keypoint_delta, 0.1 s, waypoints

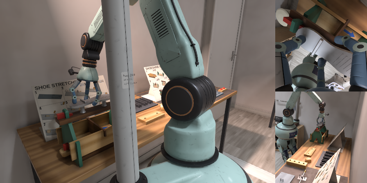R -233 268 725, -16 97 -17, 73 23 64, 74, tips 0 -48 146, 38 21 146, -38 21 146. Base. Camera 510, 0 30 95, 100 1 0

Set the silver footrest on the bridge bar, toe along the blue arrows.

R500500500503501503497499497t500504500i500500500m501500500 B500500500
